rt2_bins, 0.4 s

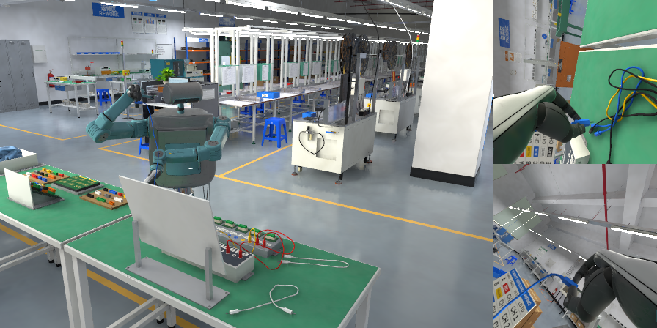R 529 -208 591, 80 2 -60, 60 -1 80, 1, tips 18 35 106, 19 55 108, 7 45 62. L 533 -151 130, 49 33 -81, -59 81 -2, 0, tips 15 -38 124, 16 -58 125, 7 -44 64. Base. Camera 2350 -47 832, -94 18 -28, 18 98 1

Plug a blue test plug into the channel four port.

0 153 166 128 141 150 128 255 128 128 128 128 128 128 128 128 128 126 188 161 126 128 143 255 128 128 128 128 128 128 128 127 128 128 128 128
